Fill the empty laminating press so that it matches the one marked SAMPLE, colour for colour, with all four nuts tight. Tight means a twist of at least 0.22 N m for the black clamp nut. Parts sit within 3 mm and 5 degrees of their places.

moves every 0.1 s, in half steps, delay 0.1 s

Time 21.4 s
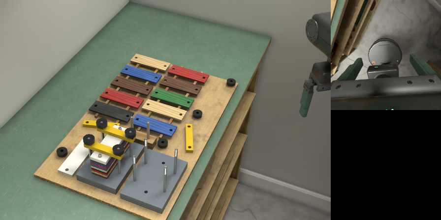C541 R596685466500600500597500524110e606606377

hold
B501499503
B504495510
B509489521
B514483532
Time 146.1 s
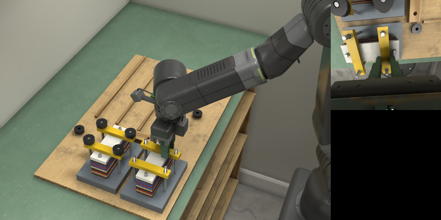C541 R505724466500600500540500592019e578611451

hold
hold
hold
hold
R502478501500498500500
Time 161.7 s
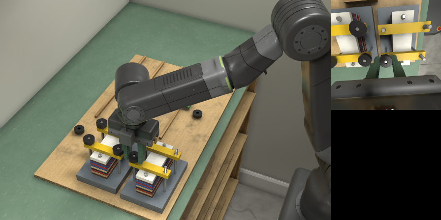C541 R484720457500600500582500442027e564617448

R502500501500614500510
R502500501500574500509
hold
hold
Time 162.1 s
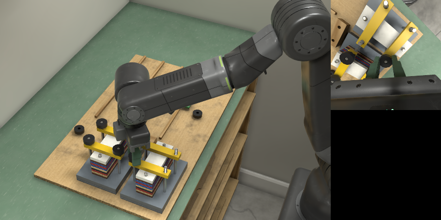C541 R484721457500600500529500404037e564617448

R503498499500492500500
R504498500500450500500
R504498502500404500500
R502498501499382502500
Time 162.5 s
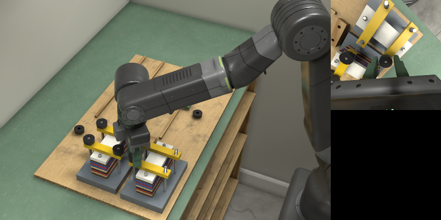C541 R484721457501600500551500414036e564617448

R502498501499378502500
R503498499500378500500
R503498499500378500500
R502498501500378500500
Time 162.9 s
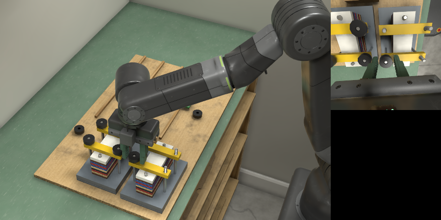C541 R484721457500600500597500475036e565616448

R502498501500378500500
R502498501500376500500
R503500499500376500500
R504498500500378500500
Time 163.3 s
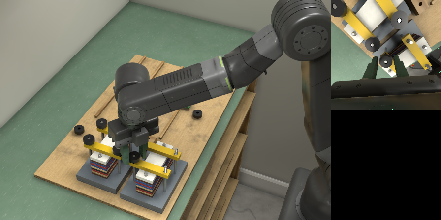C541 R484720457500600500580500560036e565616448

R502498501500378500500
R502498501500378500500
R502500501500378500500
R503498499500378500500
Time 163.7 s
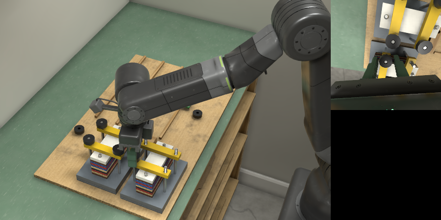C541 R484721457500600500491500600036e565616448

R502498501500378500500
R502498501500378500500
R504500502500378500500
R504498500500378500500
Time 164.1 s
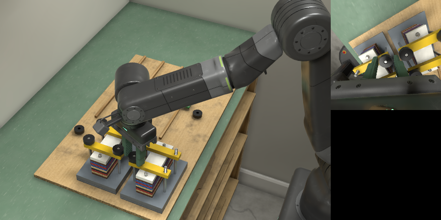C541 R484720457500600500423500564036e564616448

R503498499500376500500
R502498501500376500500
R502500501500378500500
R502498501499378502500
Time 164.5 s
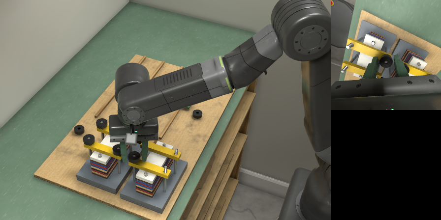C541 R484721457500600500402500480036e564617448

R503498499499378502500
R502498501500378500500
R502498501500386500481
R502498501500428500500
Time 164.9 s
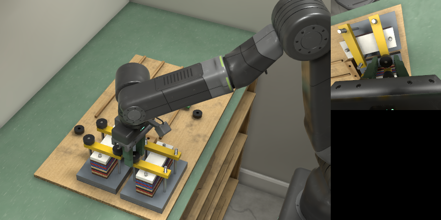C541 R484720457500600500455500411036e565616448

R504498500500472500500
hold
hold
hold
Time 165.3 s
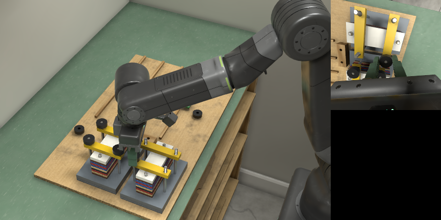C541 R484720457500600500486500401029e565616448

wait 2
R502500501500550500500
R502500501500600500500
R502500501500622500500
R502500501500622500500
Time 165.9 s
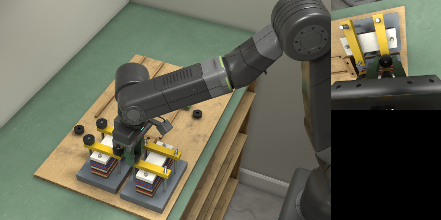C541 R484720457500600500434500425029e564616448

R502500501500622500500
R502500501500622500500
R504500502500622500500
R504500502500624500500
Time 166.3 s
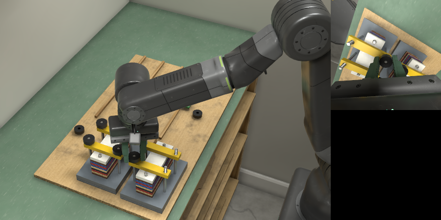C541 R484721457500600500400500504029e565616448

R504500502500624500500
R504500502500622500500
R504500502500622500500
R504500502500622500500
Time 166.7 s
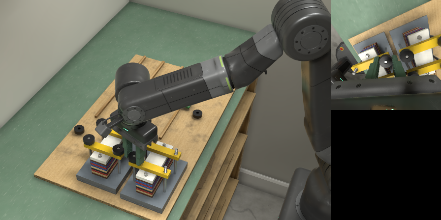C541 R484721457500600500442500581029e565616448

R504500502500622500500
R504500502500622500500
R504500502500624500500
R504500502500624500500
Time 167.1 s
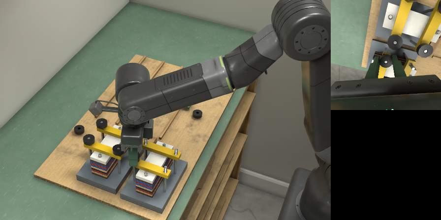C541 R484721457500600500516500599029e565616448

R504500500500622500500
R504500500500622500500
R504500502500622500500
R504500502500622500500
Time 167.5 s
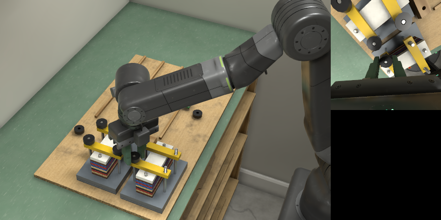C541 R484721457500600500592500539029e565616448

R502500501500622500500
R502500501500624500500
R502500501500624500500
R502500501500622500500
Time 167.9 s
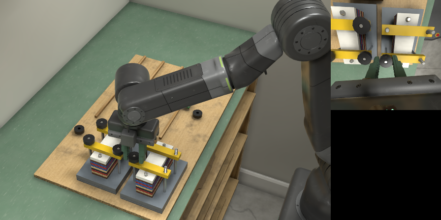C541 R484721457500600500587500451029e564617448

R502500501500622500500
R502500501500614500510
R502500501500572500507
R502500501500528500500
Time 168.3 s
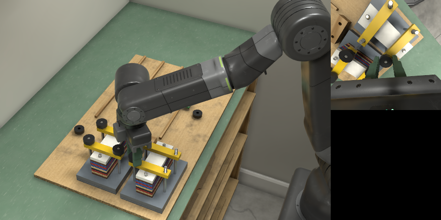C541 R484721457500600500534500406029e564617448

hold
hold
hold
R504498500500492500500
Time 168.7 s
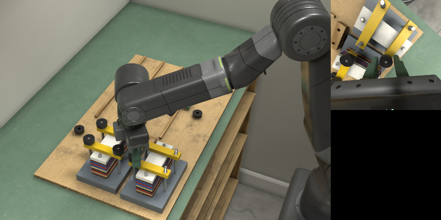C541 R484721457500600500529500404036e564617448

R503498499500450500500
R503498499499404502500
R502498501499382502500
R504498502500378500500
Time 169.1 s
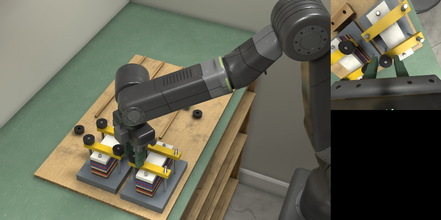C541 R484721457500600500569500427036e564617448

R502498501500378500500
R503498499500378500500
R502498501500378500500
R502498501500376500500
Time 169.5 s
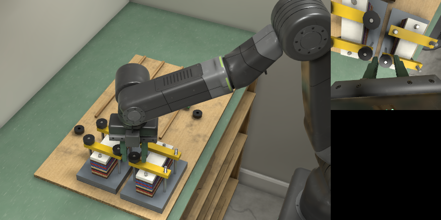C541 R484721457500600500600500508036e565616448

R502498501500376500500
R503498499500378500500
R503498499500378500500
R502498501500378500500
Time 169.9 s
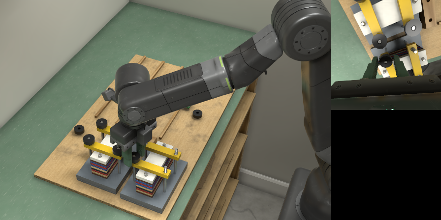C541 R484721457500600500555500583036e565616448

R502498501500378500500
R504500502500378500500
R504500500500378500500
R502498501500378500500
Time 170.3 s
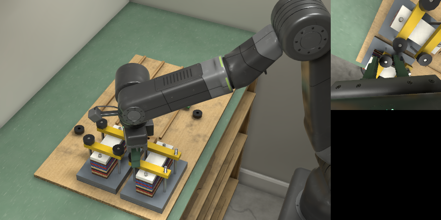C541 R484721457500600500469500595036e564616448

R502498501500378500500
R502498501500378500500
R503498499500376500500
R503498499500376500500
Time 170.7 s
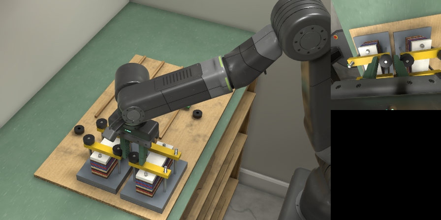C541 R484721457500600500403500524036e564617448

R502500501500378500500
R502500501499378502500
R502498501499378502500
R504498500500378500500
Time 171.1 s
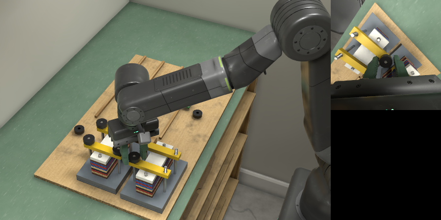C541 R484721457500600500421500439036e564617448

R503498499500378500500
R502498501500386500481
R502498501500428500500
R502498501500472500500
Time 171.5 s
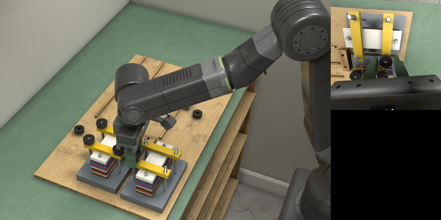C541 R484721457501600500483500401036e564617448

hold
hold
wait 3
R502498501499550502500
R502498501499600502500
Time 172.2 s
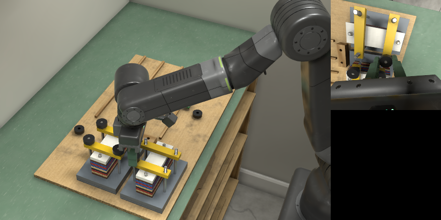C541 R484721457501600500486500401028e564617447

R502498501500622500500
R502498501500622500500
R502498501500622500500
R502498501502622501500
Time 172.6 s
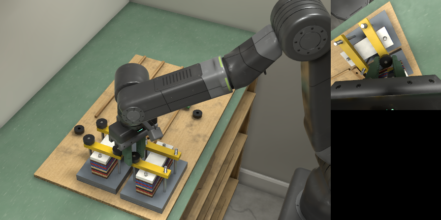C541 R484721457500600500419500441028e564617448

R502498501502622501500
R502498501500622500500
R504498502500624500500
R504498502500624500500
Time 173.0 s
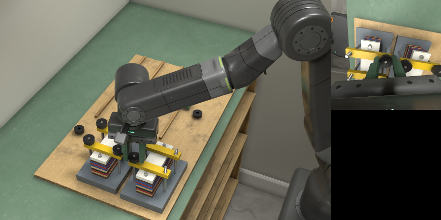C541 R484721457500600500407500537028e564617448

R504498502500622500500
R504498502500622500500
R504498502500622500500
R504498502500622500500
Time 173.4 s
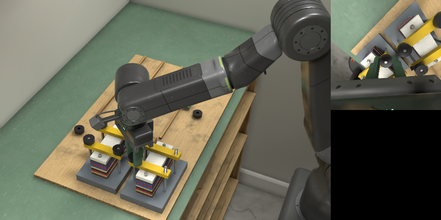C541 R484721457500600500472500596028e564617448

R504498502500622500500
R504498502500624500500
R502498501500624500500
R502498501500622500500
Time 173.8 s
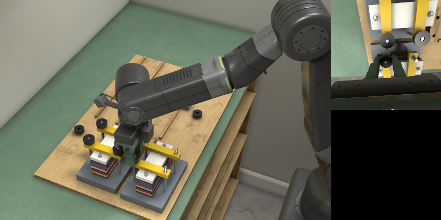C541 R484721457500600500558500582028e564617448

R502498501500622500500
R504498502500622500500
R504498502500622500500
R504498502500622500500
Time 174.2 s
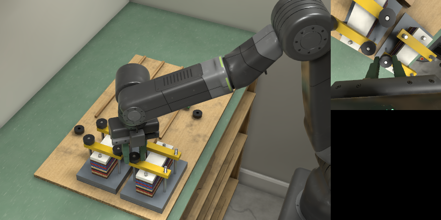C541 R484721457500600500600500506028e565616448

R502498501500624500500
R503498499500624500500
R502498501500622500500
R502498501500614500510
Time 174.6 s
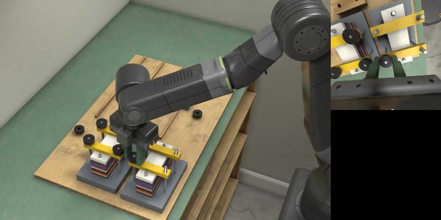C541 R484721457500600500566500425028e564616448

R502498501500572500508
R502498501500528500500
hold
hold
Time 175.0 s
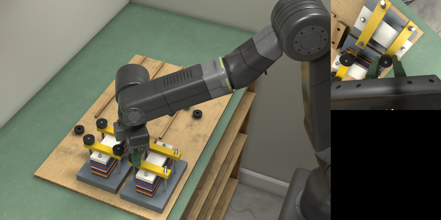C541 R484721457500600500529500404037e564617447

hold
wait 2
R504482500
R504462502500498500500
R499450506500490500500
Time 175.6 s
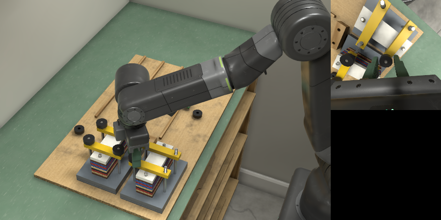C541 R484719457500600500529500404036e566616448

R490450515500476500507
R473466533500444500500
R456484551500412500500
R446498564498394499500
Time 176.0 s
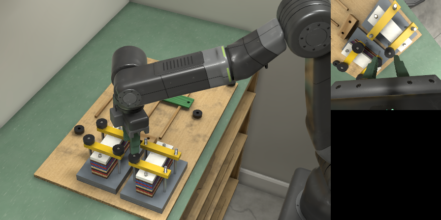C541 R480710462500600500556500417043e564617450

R444500568500388500500
R444500568500384500500
R443500567500384500500
R443500567500384500500
